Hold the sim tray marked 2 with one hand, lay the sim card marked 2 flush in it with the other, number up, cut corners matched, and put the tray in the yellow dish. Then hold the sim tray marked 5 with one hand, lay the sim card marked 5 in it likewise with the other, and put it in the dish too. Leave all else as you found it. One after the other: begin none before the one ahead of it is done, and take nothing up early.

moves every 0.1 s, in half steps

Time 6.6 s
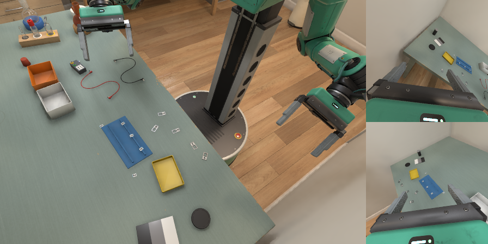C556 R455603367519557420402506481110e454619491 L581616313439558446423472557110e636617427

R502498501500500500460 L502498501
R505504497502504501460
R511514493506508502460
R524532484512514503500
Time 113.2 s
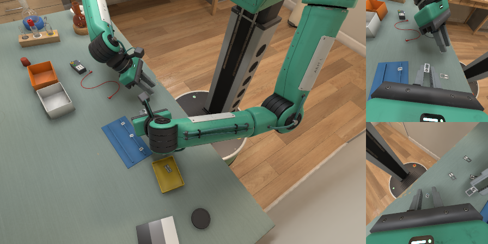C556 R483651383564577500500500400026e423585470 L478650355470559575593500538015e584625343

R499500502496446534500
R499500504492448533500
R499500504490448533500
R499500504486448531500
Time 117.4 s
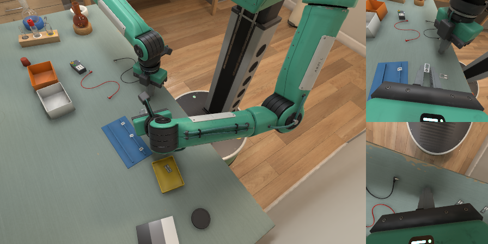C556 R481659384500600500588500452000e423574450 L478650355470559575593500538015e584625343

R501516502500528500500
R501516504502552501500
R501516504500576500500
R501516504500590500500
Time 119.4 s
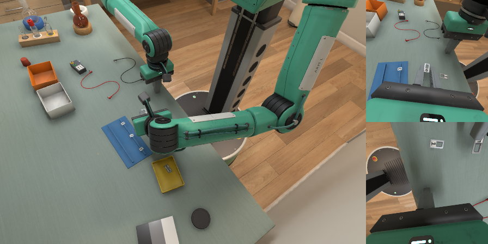C556 R487659388499600499416498445000e434600465 L478650355470559575593500538015e584625343

R529516523
R520516518
R512514514
R507508511
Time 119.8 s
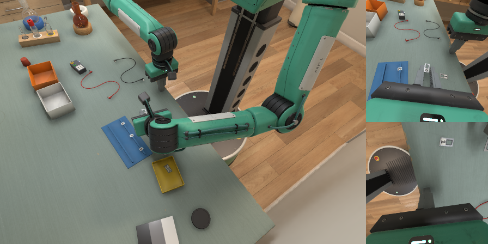C556 R491659391499600499416499445000e435601465 L478650355470559575593500538015e584625343

R504502507502498499500
R503496505502490501500
R501490502504476501500
R500488500505450504500
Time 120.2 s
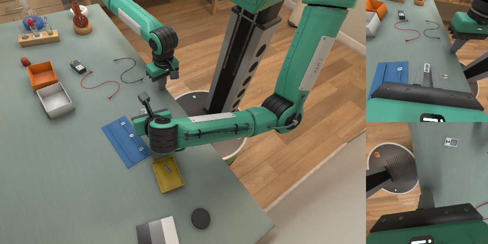C556 R491658391499600501421500438000e434599464 L478650355470559575593500538015e584625343

R501492498505426506500
R499496498504412507500
R498496499504408507500
R496496499504406507500
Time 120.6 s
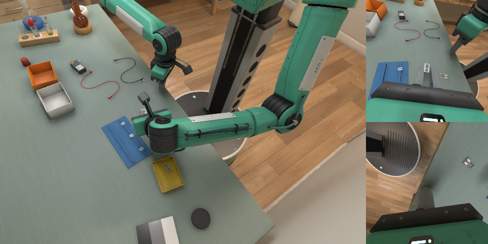C556 R491657391493600501470499404000e430591456 L478650355470559575593500538015e584625343

R494496498502404509500
R494496500499408510500
R493496502498414508500
R494496500498434506500
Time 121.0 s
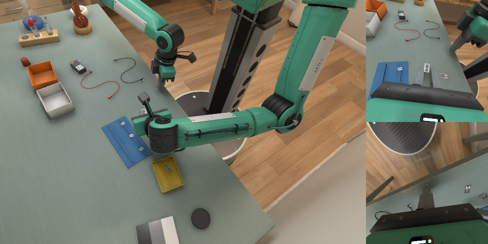C556 R489657390487599494537499407000e426581450 L478650355470559575593500538015e584625343

R496498501499458504500
R500500500499480502500
hold
R501498502500500500500
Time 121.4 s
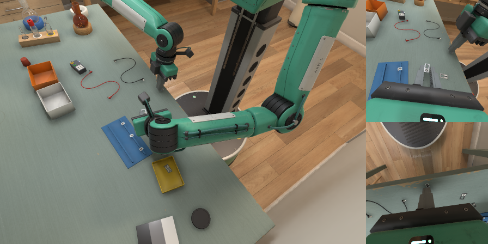C556 R489657390487599491555500416000e425578449 L478650355470559575593500538015e584625343

hold
R499498502500500500500
hold
hold
R502500501
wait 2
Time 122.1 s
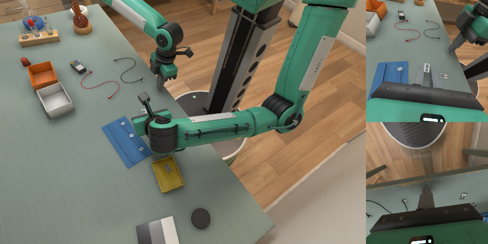C556 R489657390487599491555500416000e425578449 L478650355470559575593500538015e584625343

R502500499500494500500
R505504497500488500500
R506508495500484500500
R505510497500484500500
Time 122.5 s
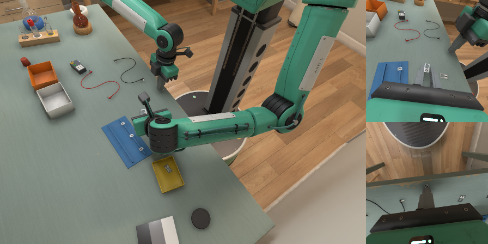C556 R489658389487599490560500420000e425578448 L478650355470559575593500538015e584625343

R502510499
R502510501
hold
R503506503
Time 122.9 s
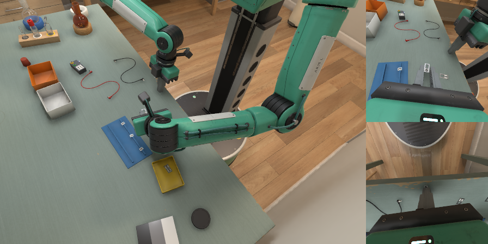C556 R489659389488599490564500423000e425578448 L478650355470559575593500538015e584625343

R507506506500506500500
R510506509500510500500
R515506513500512500500
R515506513500512500500
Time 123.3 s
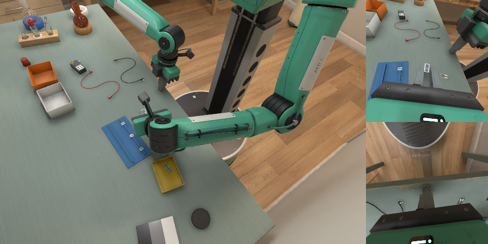C556 R491659390487599490559500419000e426579448 L478650355470559575593500538015e584625343

R513508512501510498500
R508508509501508498500
R506506508
hold
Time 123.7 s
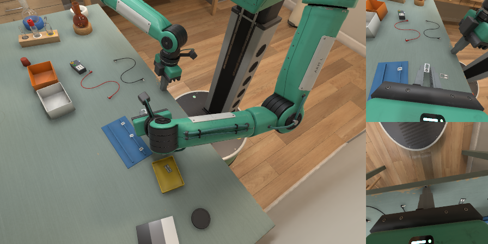C556 R492659391487599491555499416000e427581448 L478650355470559575593500538015e584625343

hold
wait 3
R503504505
R505502506
R503498505
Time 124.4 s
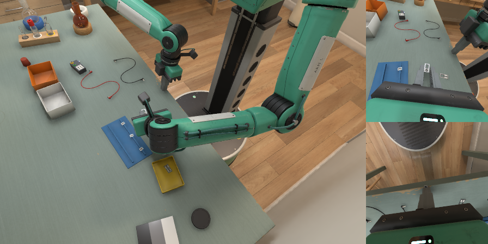C556 R493659391487599491555500416000e427581448 L478650355470559575593500538015e584625343

R503494505
R501490504500500500516
R505490506
R510492507501500498500
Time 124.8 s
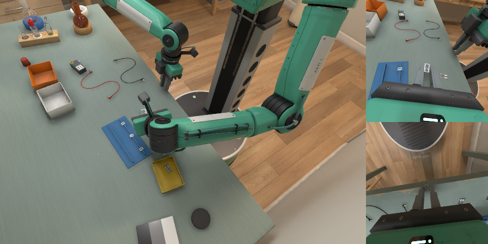C556 R493657392487599491555500416016e427580448 L478650355470559575593500538015e584625343

R519496512503502497500
R523500513504502495500
R521504513504500495500
R517506511
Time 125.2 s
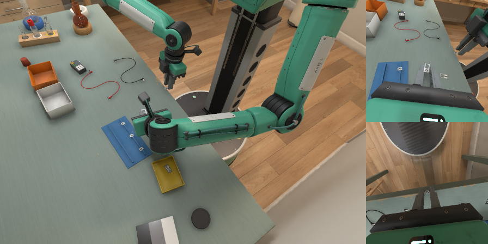C556 R498658394491599494554500416016e428582448 L478650355470559575593500538015e584625343

R510508507501500498500
R503510503
R499510502
R499508502
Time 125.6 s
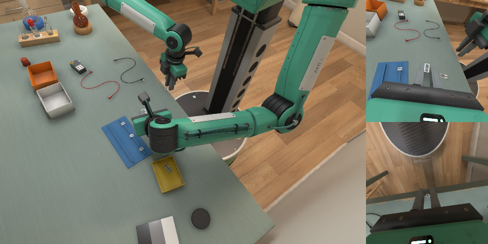C556 R498660395491599494554500416016e428583448 L478650355470559575593500538015e584625343

hold
hold
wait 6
R500498500500500500497
R498498499
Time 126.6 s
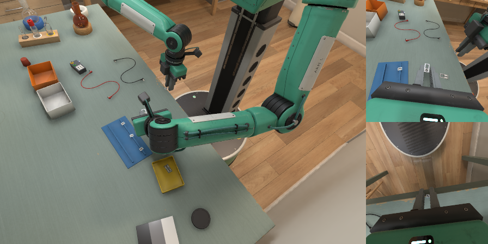C556 R498660395491599494554500416013e428583448 L478650355470559575593500538015e584625343

R496500499
R496500499
hold
R498498499
R496498499
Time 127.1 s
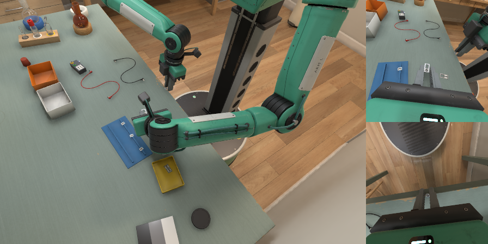C556 R498660394492599494554500416013e428583448 L478650355470559575593500538015e584625343

R501498502
hold
hold
hold
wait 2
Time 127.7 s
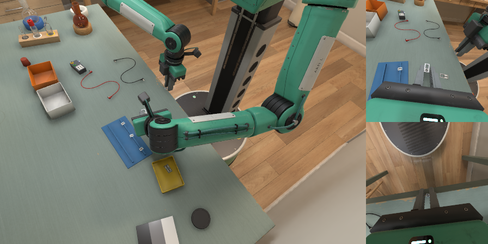C556 R498660395491599494554500416013e428583448 L478650355470559575593500538015e584625343

R500500500500500500496
hold
hold
hold
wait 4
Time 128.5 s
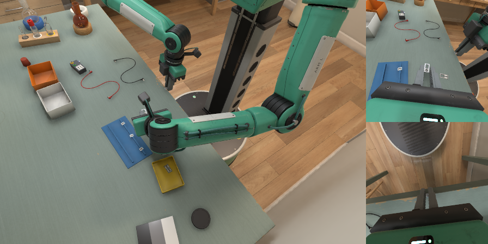C556 R498660394491599494554500416009e428583448 L478650355470559575593500538015e584625343

R502496501 L502498509500502500500
R500492500 L503498520500504500500
R498484499 L504498535500508500500
R492476498 L505498547500510500500
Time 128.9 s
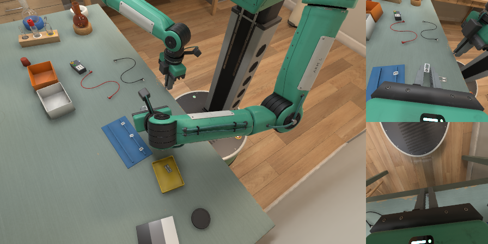C556 R497658394491599494554500416009e428582448 L479650360473559576594500534015e583625343

R483470493500496500500 L504498557500514500500
R472466488500490500500 L505498560500514500500
R462470487502472499500 L506500558500514500500
R455474489506450495500 L507500552500512500500
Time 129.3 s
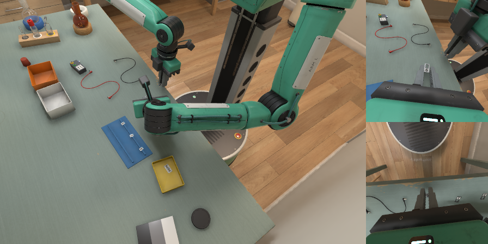C556 R491652391493600494566500425009e424575449 L480650372481559578597500524015e582627347

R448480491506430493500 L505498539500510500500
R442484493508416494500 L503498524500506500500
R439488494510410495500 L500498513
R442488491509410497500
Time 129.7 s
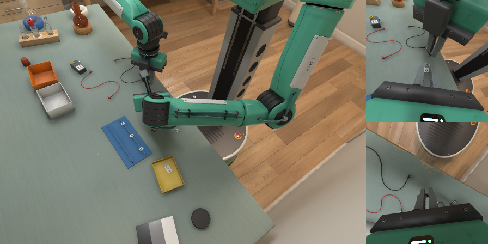C556 R478649390500600498597500476009e418561451 L480650376484559579598500521015e581627348

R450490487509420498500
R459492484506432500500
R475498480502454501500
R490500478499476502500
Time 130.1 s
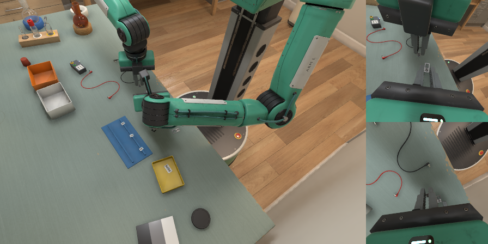C556 R470648386500600501598500519009e417553449 L480650376484559579598500521015e581627348

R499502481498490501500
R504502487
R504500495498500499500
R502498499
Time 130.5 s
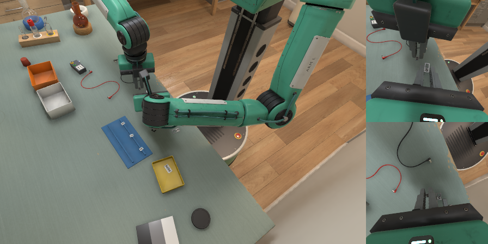C556 R471649383500600500598500521009e417553447 L480650376483559579598500521015e581627348

hold
hold
hold
R508500500
R517500499502500501500
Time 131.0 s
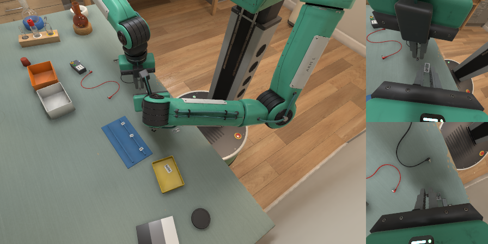C556 R472649383500600500598500521009e418553447 L480650376483559579598500521015e581627348

R528500498504500501500
R533500495504500501500
R530502496504498501500
R522504496
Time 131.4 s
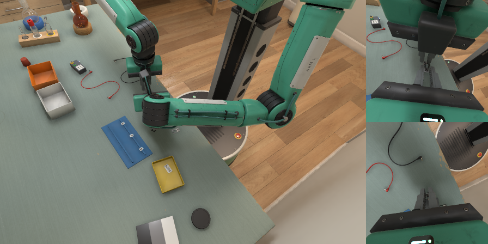C556 R478649382499600503598500522009e420555442 L480650376483559579598500521015e581627348

R515504500
R508504500
hold
hold
R501498502
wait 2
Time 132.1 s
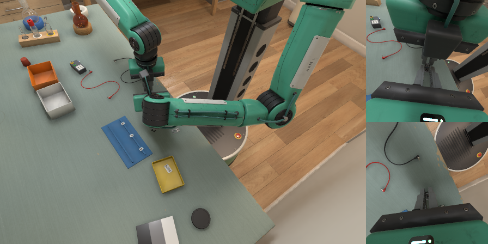C556 R479650382499600503598500522009e421556440 L480650376483559579598500521015e581627348

hold
R501500502
R501502502
R501502502502502501500
hold
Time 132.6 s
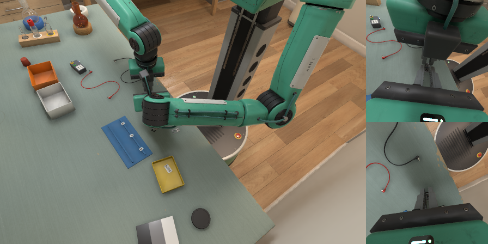C556 R479651382499600504598500521009e421556440 L480650376484559579598500521015e581627348

hold
hold
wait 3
R501500502
hold
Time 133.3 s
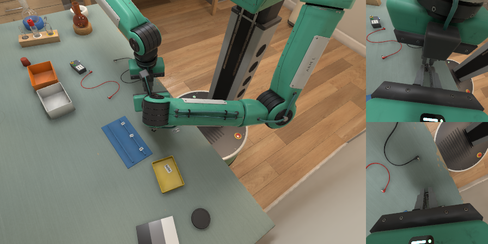C556 R479651382499600504598500521009e421556440 L480650376483559579598500521015e581627348

hold
R501500502500500500503
hold
hold
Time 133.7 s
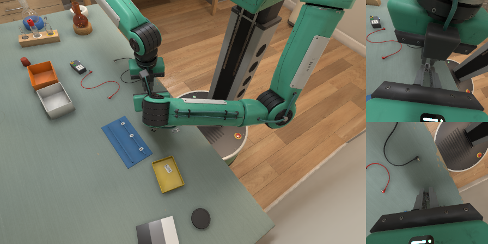C556 R479651382499600504598500521012e421556440 L480650376484559579598500521015e581627348

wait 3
R499496502
R501492502498500499514
R503490505498498501500
R505492510
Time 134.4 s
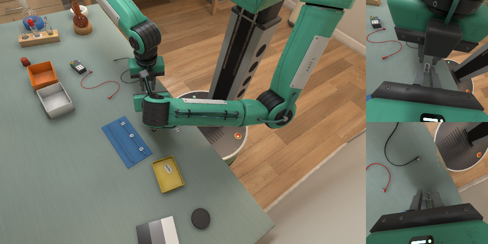C556 R479650383499600503598500522026e421556441 L480650376483559579598500521015e581627348

hold
hold
hold
hold
hold
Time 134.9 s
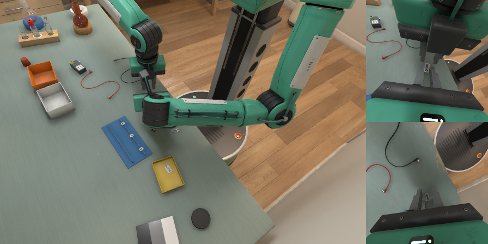C556 R479649383499600503598501522026e421555441 L480650376483559579598500521015e581627348

R502496501500500506486
R502498501501500511500
R512500495500498513500
R517504491500498513500
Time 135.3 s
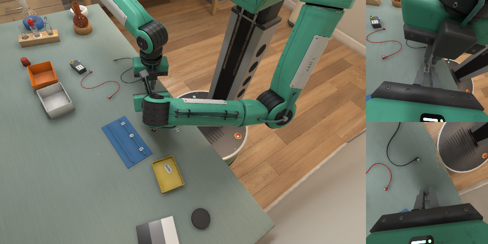C556 R481650383492600503597507523012e422555437 L480650376483559579598500521015e581627348

R512504493499500510500
R502504499
R497502503500500500500 L501498502
R495500503
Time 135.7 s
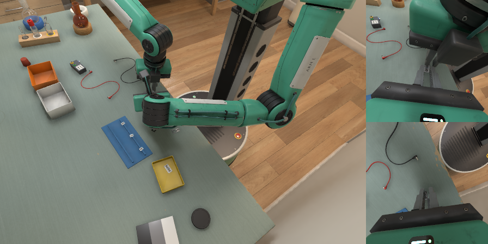C556 R481651382489599503597510523012e424556434 L480650376483559579598500521015e581627348

R496500501
R498500501
R498500501
R498500501
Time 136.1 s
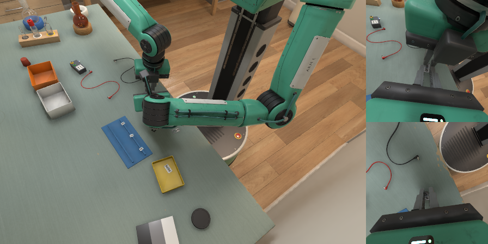C556 R480651382489599503597510523012e424556435 L480650376483559579598500521015e581627348

hold
hold
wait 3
R501494502
R501490502501500498514
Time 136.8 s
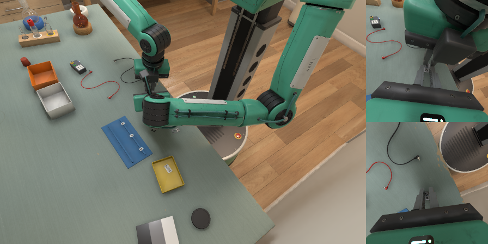C556 R480650382489599503597510523012e424555435 L480650376483559579598500521015e581627348

R498488506499500489500
R497488510500500479500
R497492510499500483500
hold
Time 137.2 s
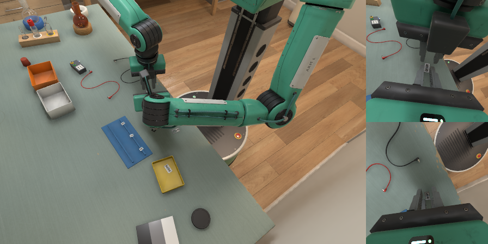C556 R479649383499600503597500523026e420555441 L480650376483559579598500521015e581627348

hold
hold
hold
hold
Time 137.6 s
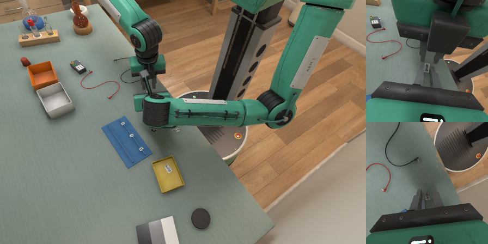C556 R479649383499600503597500523026e420555441 L480650376483559579598500521015e581627348

R500494508
R500488515502500501500
R502480521504500501500 L503498497
R508472528506500502506 L505498489
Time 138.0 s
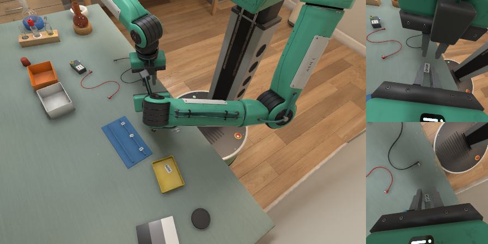C556 R480646386499600505597500523026e420553442 L480650376483559579598500521015e581627348

R526464526512500503500 L510498465499494502500
R541460523518500503500 L518498441500490500500
R542466514515500505500 L525498418500486500500
R533478510512500503500 L527498404500484500500
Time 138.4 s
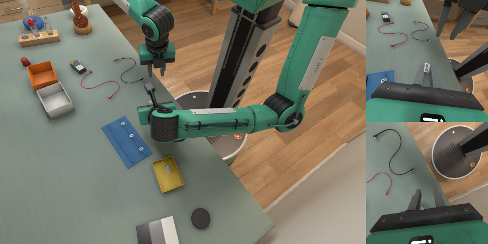C556 R487639390496599515597500523032e422550437 L484650361477559577596500529015e586626344

R517490505508500502500 L528500398498484499500
R505496504 L529498396498484499500
L526498397500484500500
L528498398500484500500
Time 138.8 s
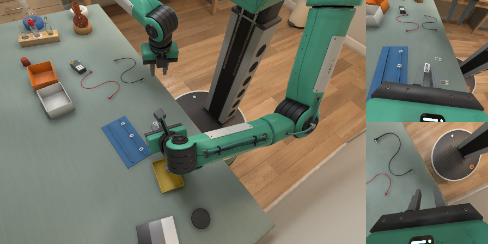C556 R488638391496598517597500523032e423549434 L490650339468559574592500540015e592622337

L528498398500484500500
L529498396498484499500
L529498396498484499500
L528498400500484500500
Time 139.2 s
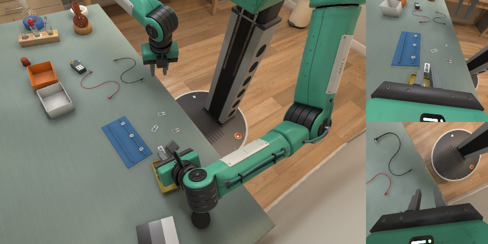C556 R488638391496598517597500523032e423550434 L496650317460559570587500550015e596618331

L525500409500486500500
L521504423498488499500
L515510444498492499500
L511514464
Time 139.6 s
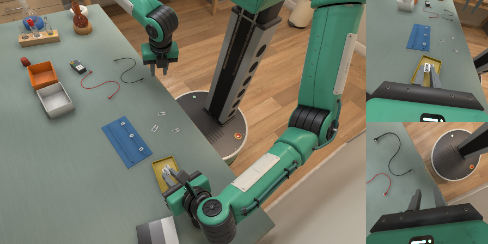C556 R488638391496598517597500523032e423550434 L500652301455559567583500556015e596614326

L508514481
L503508488
L501502496
hold
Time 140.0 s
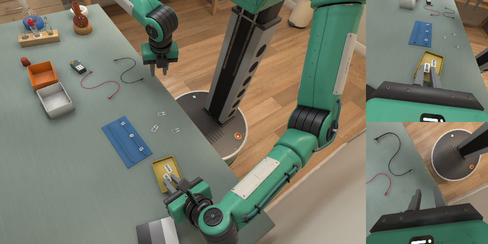C556 R488638391496598517597500523032e423550434 L500654299455559567583500556015e595613325

hold
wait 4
L499500504
L499502504
L499504502
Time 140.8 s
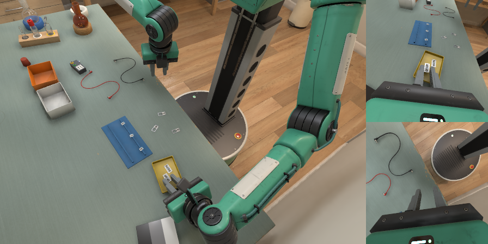C556 R488638391496598517597500523032e423550434 L500654299455559567583500556015e595613325

L500506500
L499506502
L499506502
L501504502
